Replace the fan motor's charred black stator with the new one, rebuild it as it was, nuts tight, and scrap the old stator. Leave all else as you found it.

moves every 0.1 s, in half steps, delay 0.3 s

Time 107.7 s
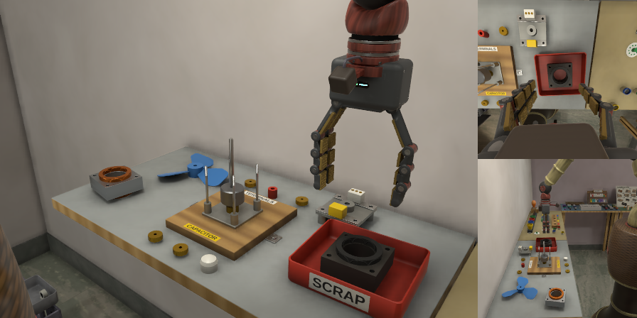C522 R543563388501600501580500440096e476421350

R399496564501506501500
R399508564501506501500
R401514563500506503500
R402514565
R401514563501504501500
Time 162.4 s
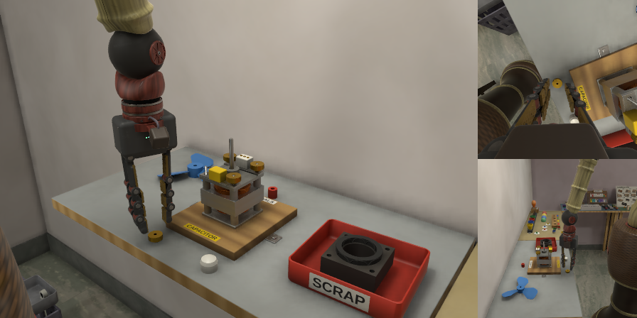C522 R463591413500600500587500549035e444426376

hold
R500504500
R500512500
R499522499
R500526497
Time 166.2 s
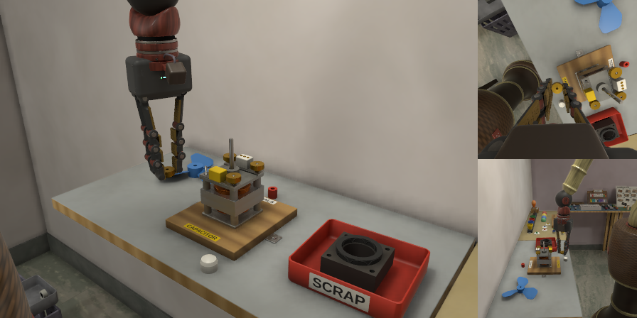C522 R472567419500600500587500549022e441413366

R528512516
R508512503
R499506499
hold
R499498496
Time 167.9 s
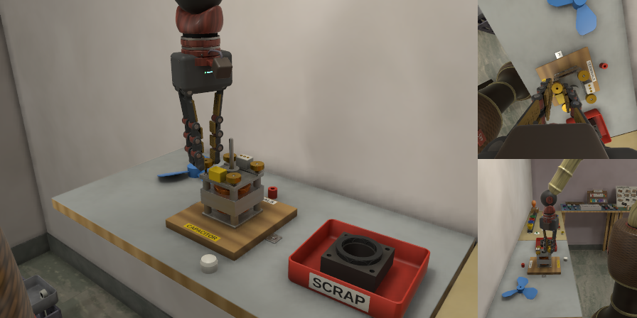C522 R486569428500600500587500549022e449419371

R499506496
hold
hold
R500498497500500500513
hold
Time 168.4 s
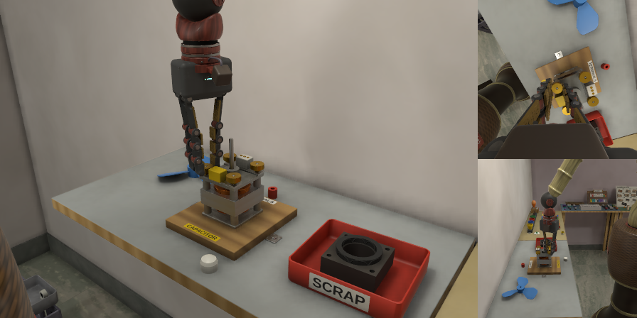C522 R486572428500600500587500549022e450420372

hold
hold
hold
hold
hold
hold
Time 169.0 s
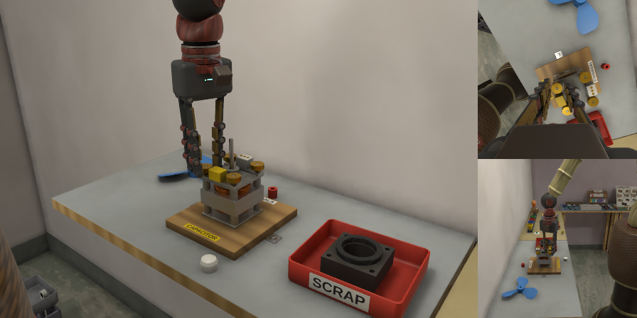C522 R486572428500600500587500549035e450420373

R500486497
R500472497
R500444497
R499422496500504500540
R500402494500512500540
R501398489500524500540
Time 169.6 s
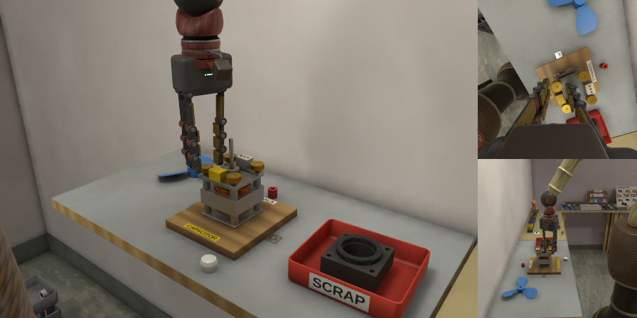C522 R486569428500600500587500549035e449419372

R501408483500540500540
R500430479500554500540
R501460475499566501540
R500488473499572501540
R503512473500574500539
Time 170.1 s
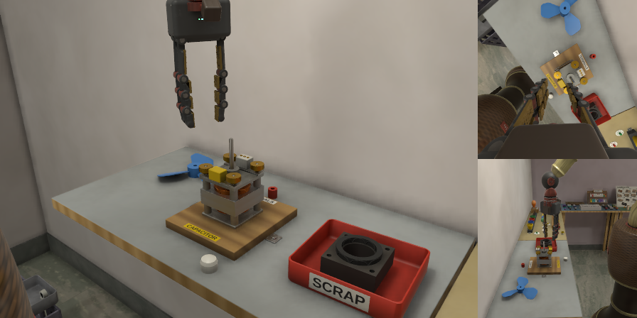C522 R486547425501600501595499531046e443407361

R501528472500574500500
R500548470500572500500
R500564473500570500500
R498584477500556500500
R498594483500542500500
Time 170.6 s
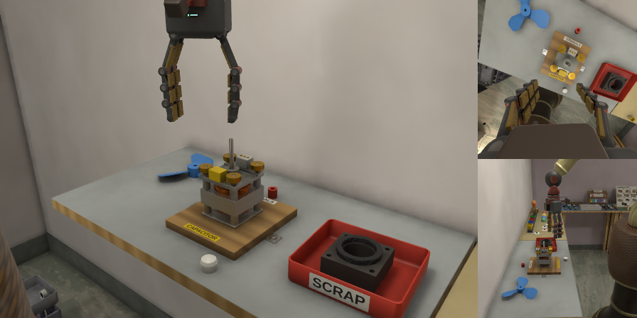C522 R486548419500600500595500469090e442405357

R498586489500524500500
R500568494501510499500
R499544496
R497528494501500499500
R500510497
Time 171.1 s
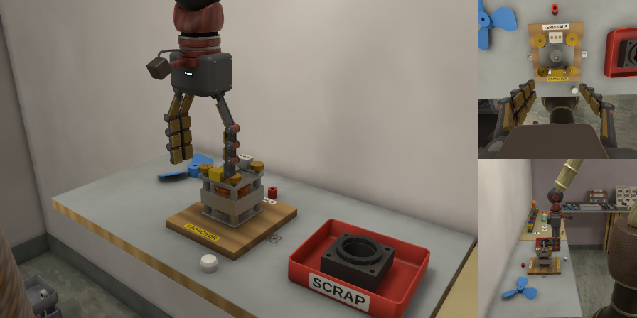C522 R487569416500600500576500435098e449414365

hold
hold
hold
R506496492
R516496491
R539496522
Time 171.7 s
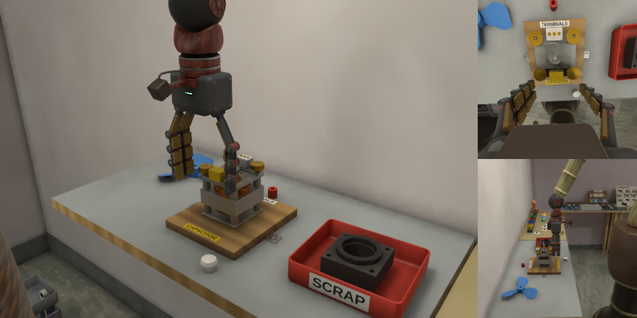C522 R487575415500600500576500435098e451419368

R559498560
R576496590
R586496592
R582494588
R570494580
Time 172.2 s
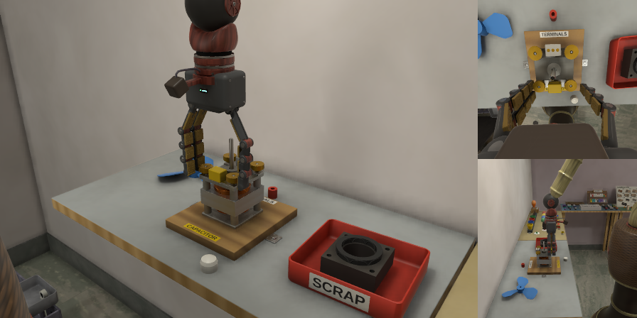C522 R494575422500600500577500436099e455422370

R535492560
R495492534
R451494482
R434494439
R427494410
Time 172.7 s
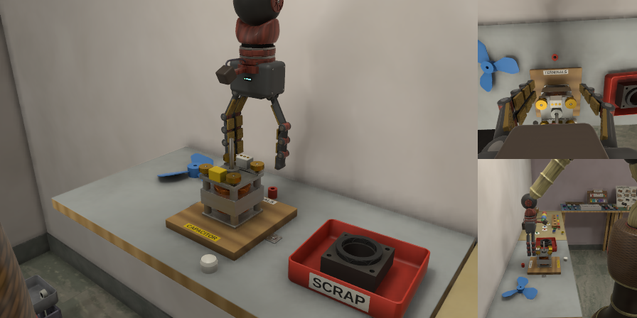C522 R509575441499600500576500435098e463432380

R417494402
R420494408
R432498416
R458498430
R503496462
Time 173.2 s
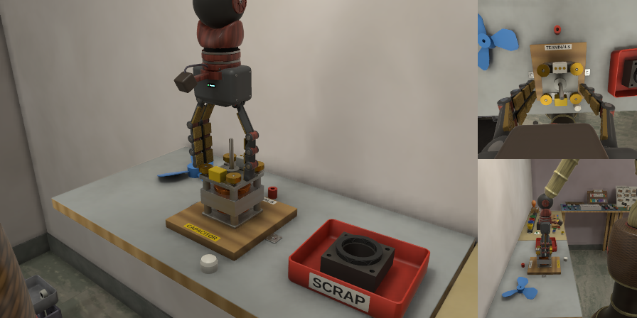C522 R493574426502600502577500436099e455423373

R547498514
R569500559
R576500587
R582498590
R581494586
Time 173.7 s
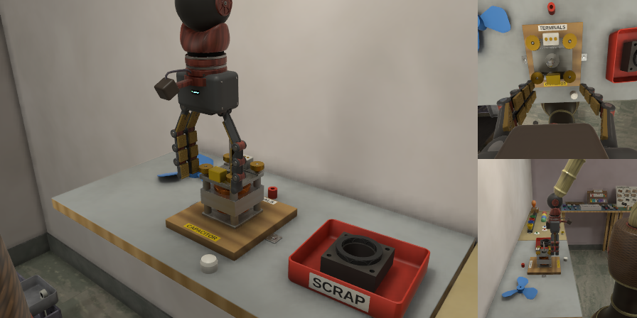C522 R490574417500600500577500436101e453419368

R570494580
R537492561
R497492535
R453496481
R432494437
